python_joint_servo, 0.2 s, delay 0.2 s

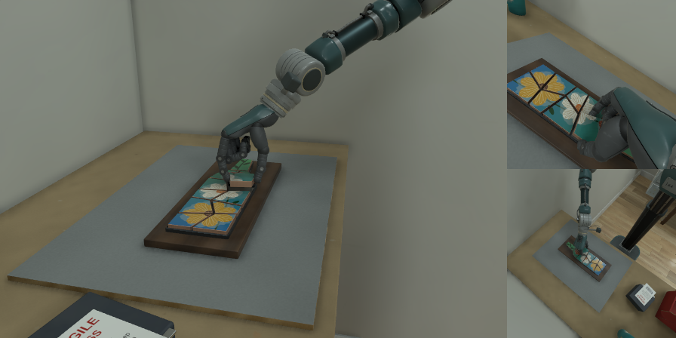R joints 36 61 -73 97 42 -25 47, 491 -205 56, -4 24 -97, 98 20 1, 27, tips 15 17 124, 16 72 125, 6 45 62, -10 43 56, -22 41 51. Torso joints 800. Base. Camera 276 502 354, 24 -90 -36, -97 -26 0
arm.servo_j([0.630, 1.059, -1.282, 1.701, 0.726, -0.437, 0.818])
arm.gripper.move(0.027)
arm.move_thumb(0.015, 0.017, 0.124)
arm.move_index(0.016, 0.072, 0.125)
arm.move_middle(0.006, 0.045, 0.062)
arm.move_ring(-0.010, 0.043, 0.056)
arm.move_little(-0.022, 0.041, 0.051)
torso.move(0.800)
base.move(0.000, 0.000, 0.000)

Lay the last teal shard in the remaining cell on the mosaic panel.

arm.servo_j([0.560, 1.077, -1.261, 1.657, 0.720, -0.224, 0.817])
arm.gripper.move(0.012)
arm.move_thumb(0.016, 0.035, 0.122)
arm.move_index(0.017, 0.056, 0.122)
arm.move_middle(0.006, 0.045, 0.063)
arm.move_ring(-0.010, 0.044, 0.056)
arm.move_little(-0.021, 0.041, 0.051)
